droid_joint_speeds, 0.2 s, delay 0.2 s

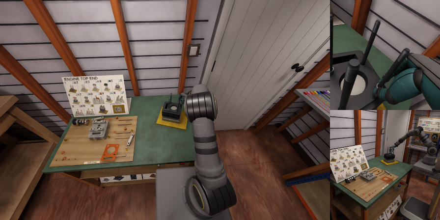R joints -14 41 -33 93 80 47 -69, 584 17 143, -7 33 -94, 98 22 0, 2, tips 13 28 104, 13 48 105, 5 37 57. Torso joints 575. Base. Camera 18 154 743, 65 -4 -76, -6 -100 0

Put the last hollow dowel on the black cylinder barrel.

[0.00, 0.00, 0.00, 0.00, 0.00, 0.00, 0.00, 0.92, 0.000, -0.007, 0.000, 0.000, 0.007, 0.001, 0.000, 0.000, 0.000, 0.000, 0.000, 0.000, 0.00]
